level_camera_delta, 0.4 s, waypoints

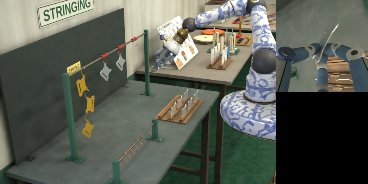R 87 629 1891, -62 78 -5, 75 61 24, 0, tips 0 -11 145, 8 4 144, -3 3 145. Base. Camera 855, -1 38 92, 100 4 0

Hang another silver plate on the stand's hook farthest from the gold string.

R479457489490462540500t500510495i489494493m513491490 B500500500
